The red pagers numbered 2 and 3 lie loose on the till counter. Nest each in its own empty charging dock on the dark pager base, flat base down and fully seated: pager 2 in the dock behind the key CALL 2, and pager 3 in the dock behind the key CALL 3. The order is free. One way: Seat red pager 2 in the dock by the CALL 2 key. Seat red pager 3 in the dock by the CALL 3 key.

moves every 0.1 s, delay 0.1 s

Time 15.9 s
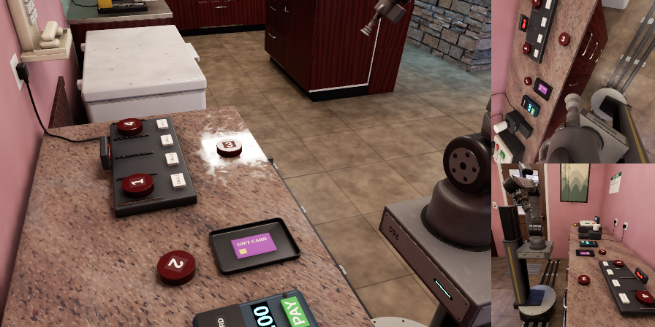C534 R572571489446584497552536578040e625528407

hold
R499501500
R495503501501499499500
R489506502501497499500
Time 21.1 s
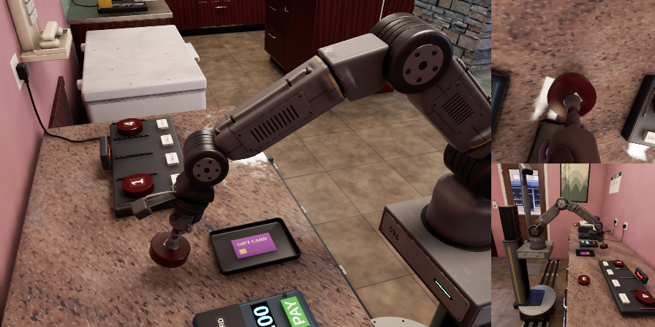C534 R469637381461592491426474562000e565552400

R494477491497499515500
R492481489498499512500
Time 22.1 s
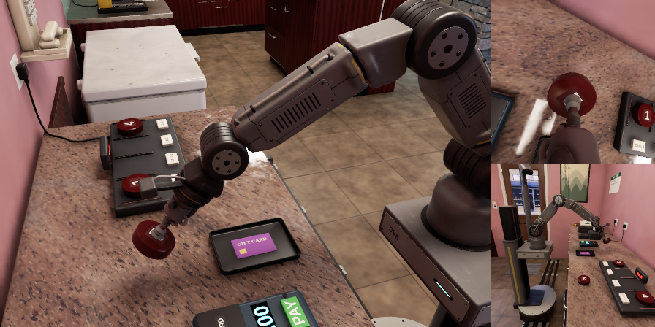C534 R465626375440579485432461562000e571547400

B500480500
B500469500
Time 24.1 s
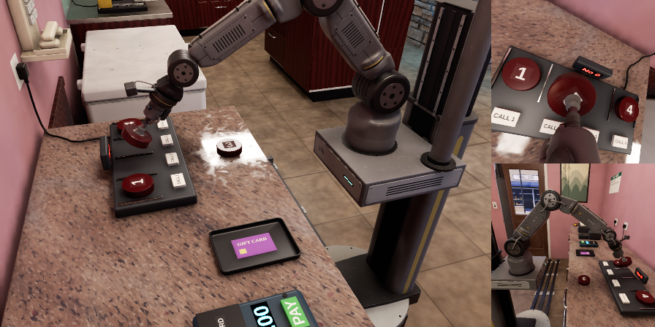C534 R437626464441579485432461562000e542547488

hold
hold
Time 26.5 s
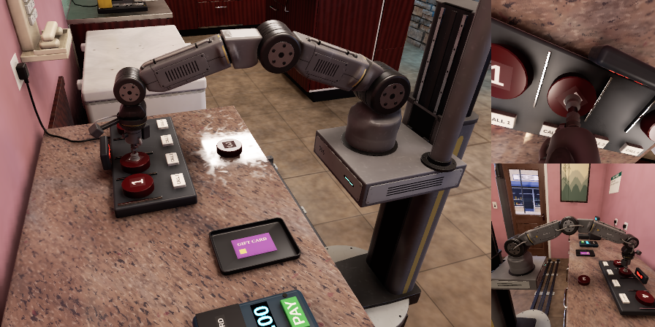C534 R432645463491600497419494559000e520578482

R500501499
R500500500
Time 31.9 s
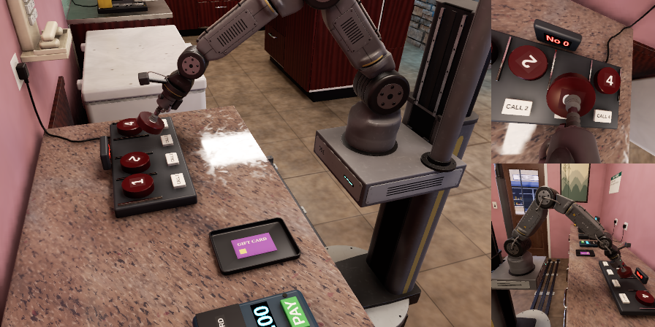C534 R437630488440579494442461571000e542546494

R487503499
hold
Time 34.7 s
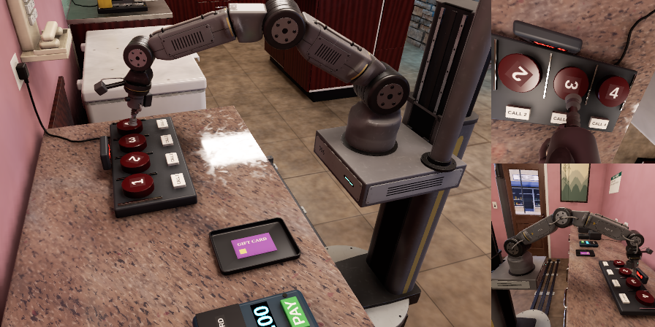C534 R427631487473596497431483570040e525564492

R524478501499500517500
R530483502499500516500
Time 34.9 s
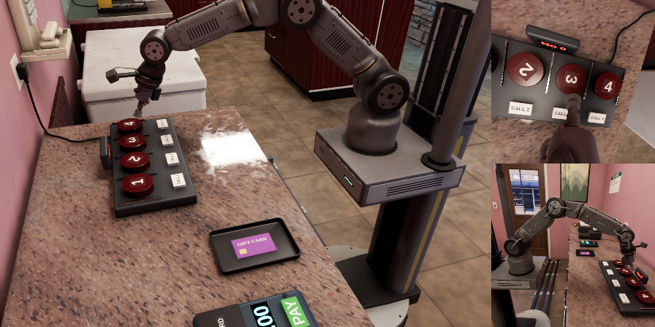C534 R431625487460592496434474570040e534553493

R535487503499500515500
R533493502499500511500
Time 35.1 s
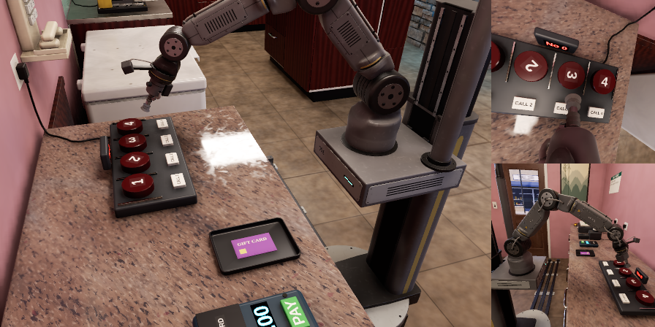C534 R438621488449586495438467571040e544545494

R525500502500501506500
R513502501
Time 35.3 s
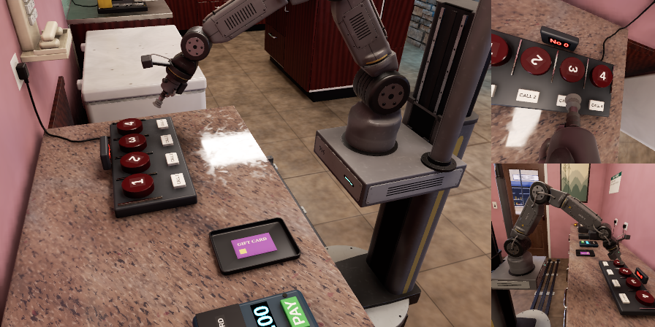C534 R445619488441580494441462571040e552539495

R504501500
hold
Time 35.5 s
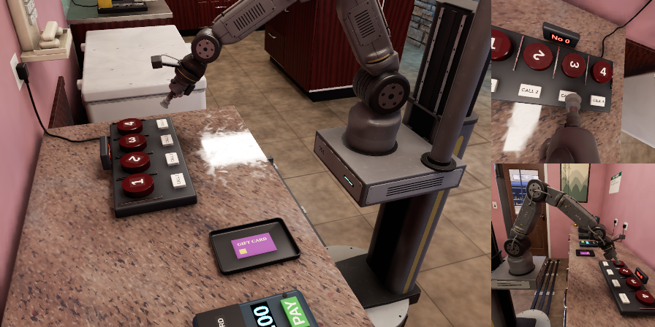C534 R449620489439579494442461572040e555538495

hold
hold
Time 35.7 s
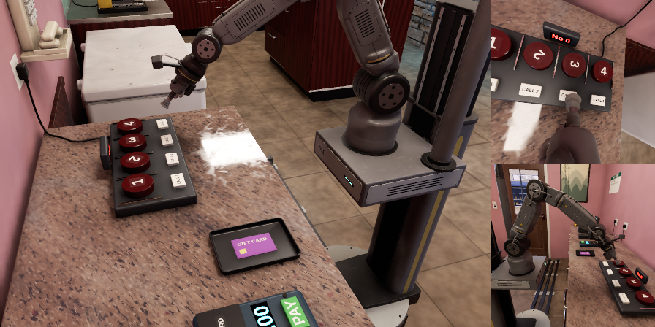C534 R449620489439579495442461572040e555538495

hold
hold
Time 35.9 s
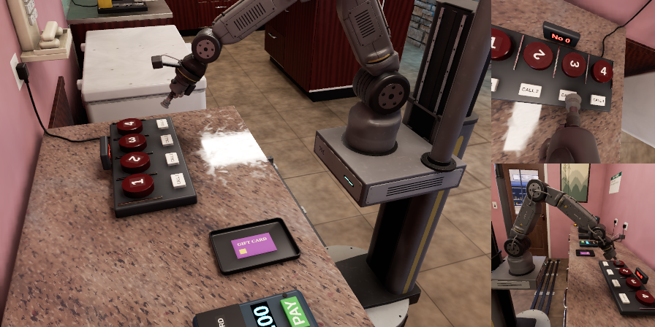C534 R449620489439579495442461572040e555538495

hold
hold
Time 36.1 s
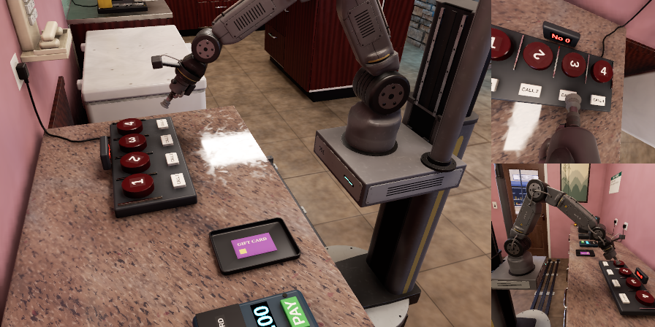C534 R449620489440579495442461572040e555538495

hold
hold
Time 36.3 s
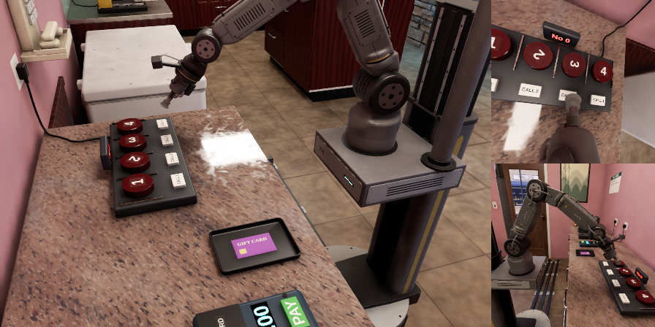C534 R449620489440579495442461572040e555538495

hold
hold
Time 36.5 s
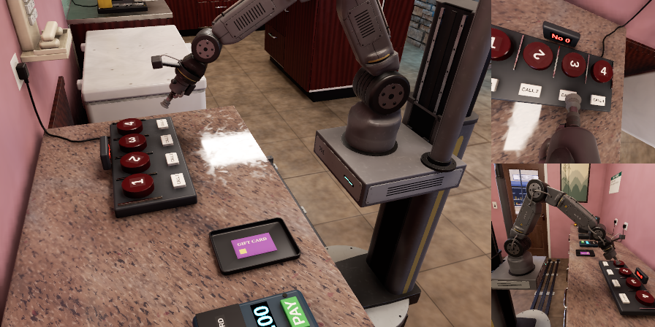C534 R449620489440579495442461572040e555538495

hold
hold
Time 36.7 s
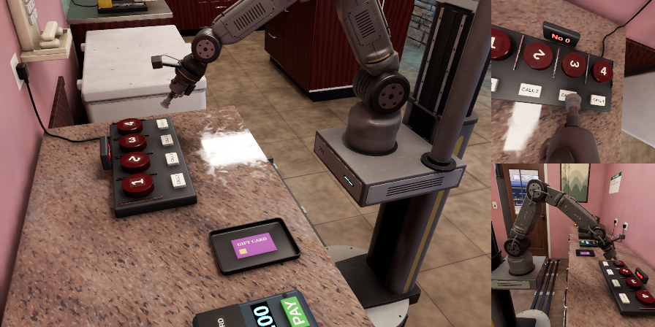C534 R449620489440579495442461572040e555538495

hold
hold
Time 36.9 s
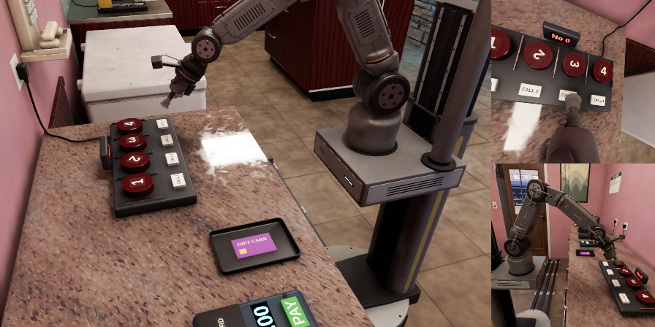C534 R449620489440579495442461572040e555538495

done
